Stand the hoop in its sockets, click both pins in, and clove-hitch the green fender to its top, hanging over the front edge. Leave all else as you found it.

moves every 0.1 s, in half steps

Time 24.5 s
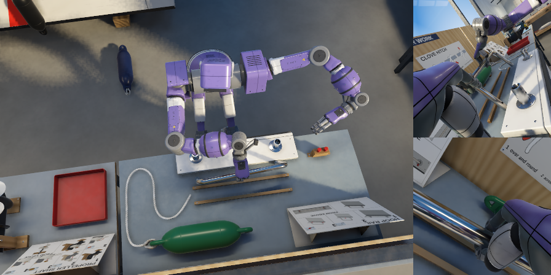C568 R531882352499600503514503401000t515544620i520552623m504546621r488551619e454848381 L631877413458587473573550547096t515512623i521394624m504394625r487393622e622824482

R500486502m501495497r501497499e504506501 L500492502
R500474502m501494497e507506503 L500480500e500482502
R500460500t503528485r501497499e511500506 L500464500e500470502
R500448500e513490508 L500452502498500500500e499460504
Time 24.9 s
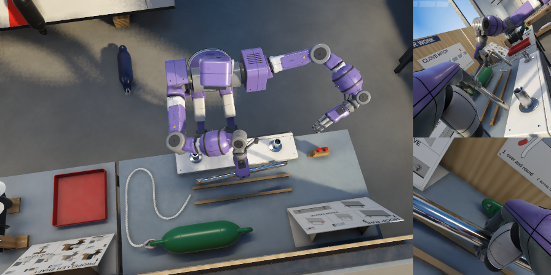C568 R531876352500600503514503401000t515543620i521551624m503545621r489550619e455849381 L631872413458587473573550547096t515512623i521394624m504394625r487393622e622820482

R500442502500500500500e516484510 L498444502e499458506
R500440502e514476510 L500444500e499456506
R500448502e510474511 L500454500e501462504
R500448500e510470511 L500454500e501462506
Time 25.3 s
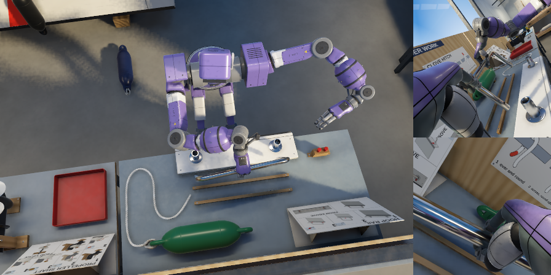C568 R532864353500600502514502401000t515543621i521551624m503545621r489550619e458845383 L631860413458586472573550547096t515512623i521394624m504394625r487393622e622811483

R500452500t503528486m502496498r500497498e508468511 L498456502e501462506
R500448500498500500500e508466511 L500452502e501460506
R500448502e510466513 L500452500e501462506
R500450502e508466513 L500454500e501464508
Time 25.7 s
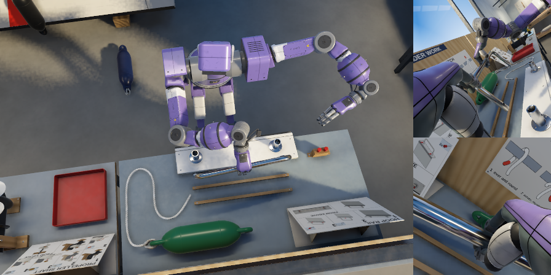C568 R531854353500600501514501401000t515542621i521551624m506546622r488549618e460838386 L631850413458586472573550547096t515512623i521394624m504394625r487393622e622803484

R500452500e510468515 L500456500e501466508
R500454500e511470517 L500458502e503468508
R500462502e511472519 L500464502e503472508
R500472500e509478521 L500474500e505480507
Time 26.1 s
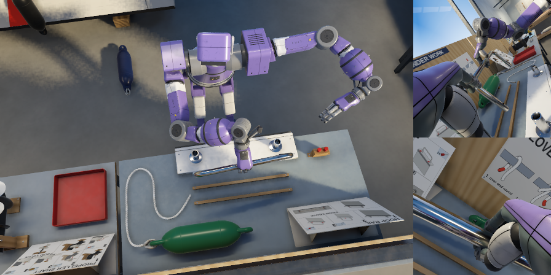C568 R532846353500600502514502401000t516542621i521551624m506546622r488549618e462832389 L631842413458586472573551547096t515512623i521394624m504394625r487393622e623797486

R500486500502500500500e511494521 L500484500e505488503
R500498500e510510513 L500498500502500500500
R500504502502500502500 L500504500
hold
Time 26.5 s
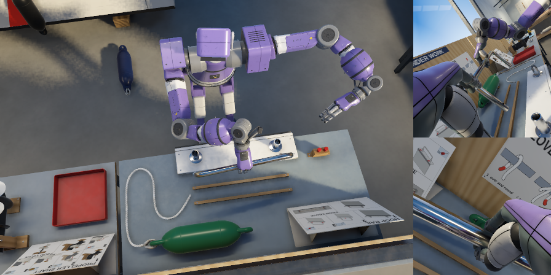C568 R532846352499600503513503401000t515542621i521551624m506546622r488549618e463833392 L631842413458587473573550547096t515512623i521394624m504394625r487393622e623796486

hold
hold
R494498529494502499500m499495497r500497498e479498497 L500526498
R490504556488504498500e465496495 L499556496500498500500
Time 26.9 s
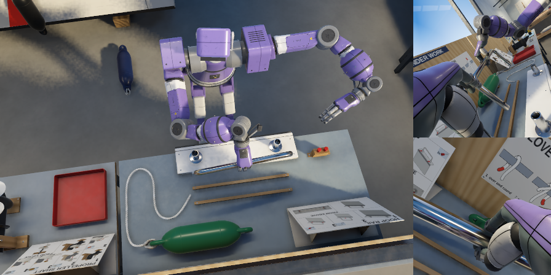C568 R531847356500600500513500401000t515542621i521551624m505545622r488549618e462832392 L631845413458587473572550547096t515512623i521394624m504394625r487393622e623797486

R490508570486506498500e463490494 L497570494500496500500
R491508572486506498500e471482492 L497568496
R490510570486506500500t502528486m501495497e478476491 L499568494
R488510569488506500500e487472492 L499570494500498500500
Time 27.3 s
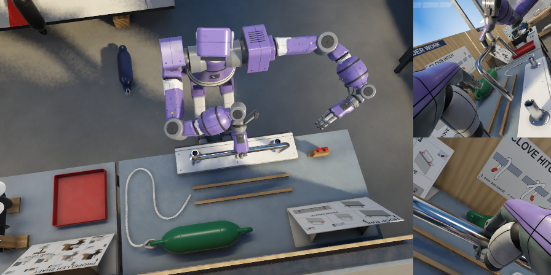C568 R529850370501599488509488401000t515542621i521551624m506545622r488548617e456830391 L630860412458587472572550548096t515512623i521394624m504394625r487393622e624806485

R490510570488506500500e495464491 L499570494500496500500
R491510572486506500500e504442489 L499570496498496498500
R490510570486506500500e514418488 L497566494
R490508564488506500500e523408492 L499564494500498500500
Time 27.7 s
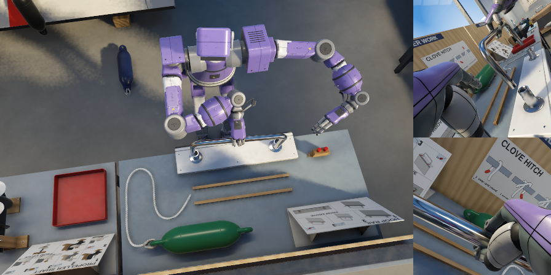C568 R527853385501597478504477403000t516542621i522551624m507545622r488548617e456819389 L630875411459586471571550549096t515512623i521394624m504394625r487393622e624817483

R492504540494504499500e520440499 L499540496
Re510472500
hold
R500494500
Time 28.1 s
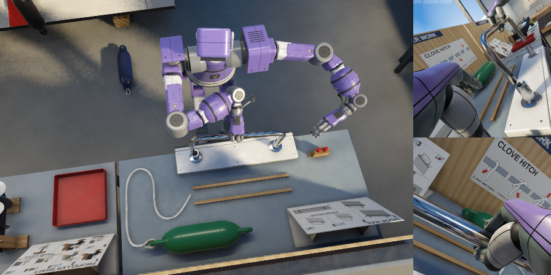C568 R526854388501597476503476403000t516542621i522551624m507545622r488548617e458811388 L630878410459586471570550550096t515512623i521394624m504394625r487393622e624822482

hold
hold
Rt500529486i497477488r501497499
R500494502
hold
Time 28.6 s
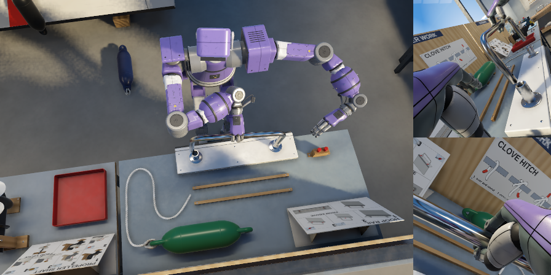C568 R526853388501597476503476403000t516541622i521551624m507545622r488548617e458811388 L630878410459586471570550550096t515512623i521394624m504394625r487393622e624822482

hold
hold
R501498508499498496500e498492500
R502500514499496492500e496488501
